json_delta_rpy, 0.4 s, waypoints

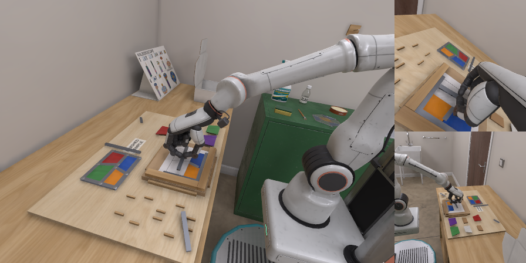R 512 18 53, -3 3 -100, 100 3 -3, 0, tips 24 55 155, 27 77 156, 9 63 92, -15 60 82, -31 58 75. Base. Camera 391 541 484, 13 -85 -51, -97 -22 12

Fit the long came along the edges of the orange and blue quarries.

{"arm": {"position": {"x": -0.8, "y": -2.0, "z": -17.5}, "rotation": {"roll": -0.7, "pitch": 0.3, "yaw": -3.5}, "thumb": {"thumb_x": 0.2, "thumb_y": 3.0, "thumb_z": -1.5}, "index": {"index_x": 0.4, "index_y": -2.6, "index_z": -1.2}, "middle": {"middle_x": 0.0, "middle_y": 0.0, "middle_z": 0.2}, "ring": {"ring_x": -0.3, "ring_y": 0.4, "ring_z": -0.5}, "little": {"little_x": 0.8, "little_y": -0.4, "little_z": 0.8}}, "base": {"forward": 0.0, "left": -0.1, "turn_left": 0.0}}
